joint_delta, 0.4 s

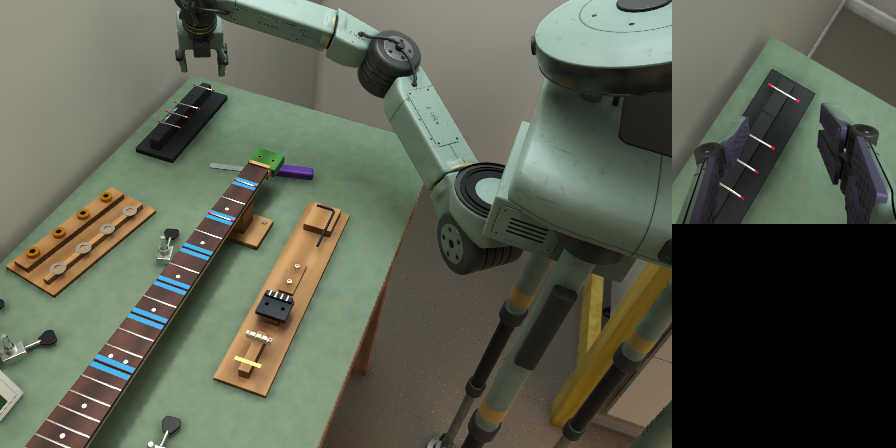R joints 46 111 -82 66 -101 99 74, 877 -204 1043, 26 -39 -88, -83 -56 0, 63. Torso joints 607. Base. Camera 235 775 1750, 21 -67 -71, -92 -38 9

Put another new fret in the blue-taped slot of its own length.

R339459404196437520594500 B500500500
